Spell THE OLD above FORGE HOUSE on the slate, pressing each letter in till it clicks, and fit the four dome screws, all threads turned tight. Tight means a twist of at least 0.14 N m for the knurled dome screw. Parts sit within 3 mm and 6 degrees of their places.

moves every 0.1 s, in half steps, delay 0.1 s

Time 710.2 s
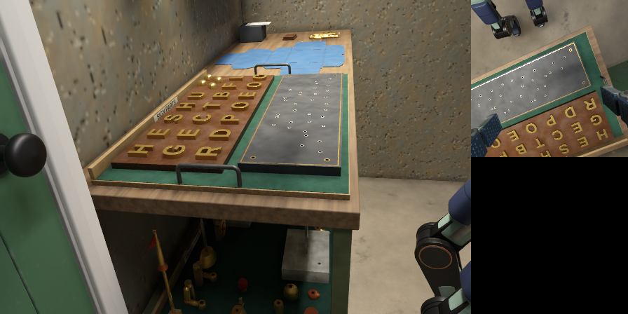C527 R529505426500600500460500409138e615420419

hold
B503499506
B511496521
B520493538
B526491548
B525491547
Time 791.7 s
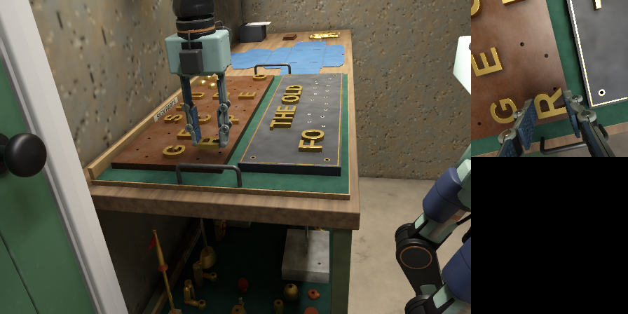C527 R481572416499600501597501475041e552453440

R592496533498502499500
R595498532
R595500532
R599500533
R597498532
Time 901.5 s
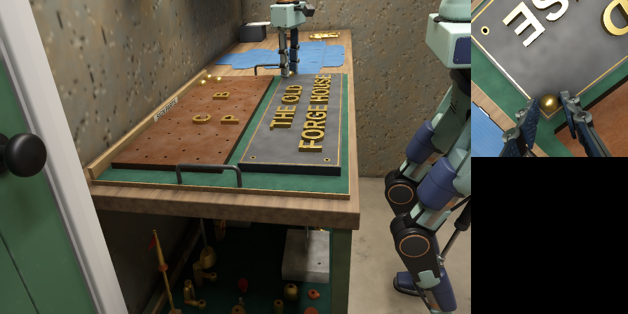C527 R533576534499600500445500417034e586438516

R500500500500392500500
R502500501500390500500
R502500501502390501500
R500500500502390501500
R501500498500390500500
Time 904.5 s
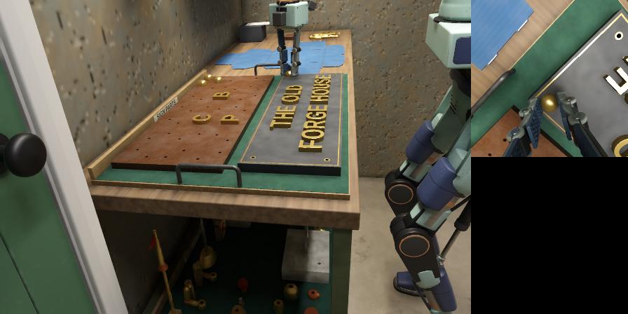C527 R533576534499600500563501422025e591440530

R500500500498604499500
R500500500498606499500
R500500500498606499500
R500500500498608499500
R500500500497606501500
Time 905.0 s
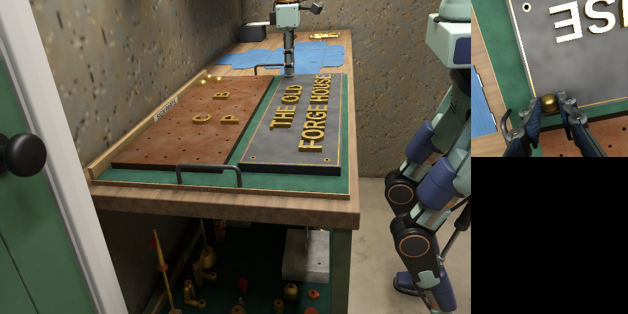C527 R533576534499600501468501405025e588438520

R500500500497604501500
R500500500497604501500e492500480
R500500500497606501500
R500500500497606501500
R500500500499606502500
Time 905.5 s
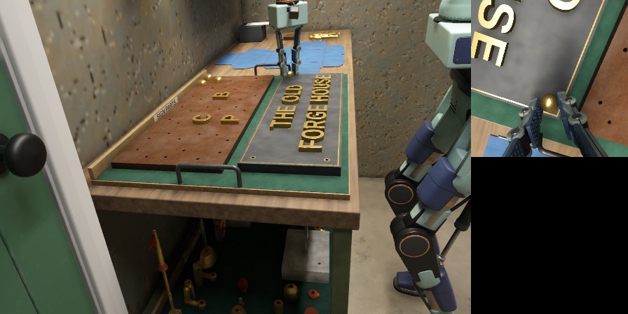C527 R533576534499600500403500475025e585438512

R500500500499608502500
R500500500499606502500
R500500500500604500500
R500500500500606500500
R500500500500604500500
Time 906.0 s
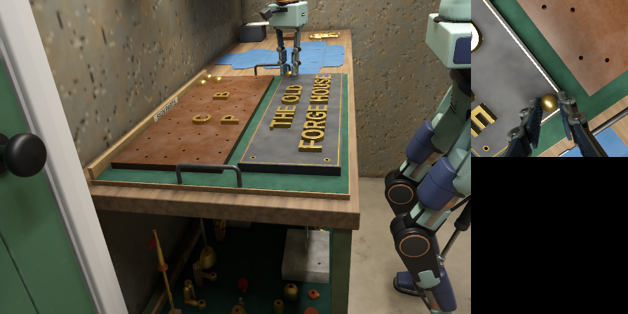C527 R533576534499600500427499568025e581439503

R500500500500606500500
R500500500500606500500
R500500500500602500500
R502500501501580498500
R498500499500552500500
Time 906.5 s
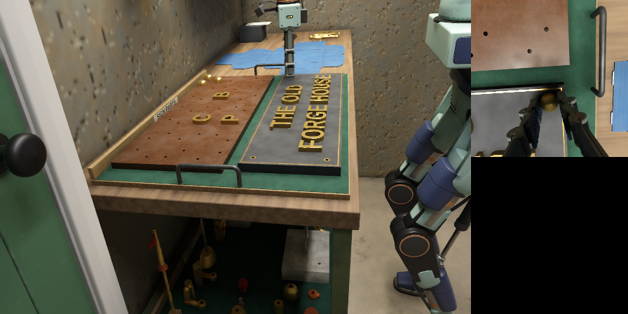C527 R533576534499600500513500599026e578441494

R497500501500526500500
hold
R500500500500504500500
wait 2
R500500500500502500510
R500500500500502500506
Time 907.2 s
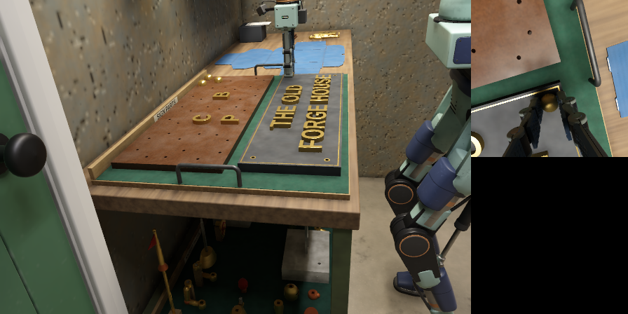C527 R533576534499600500529500596025e577443491

hold
hold
R500498500
R500488500
R497478501500494500500
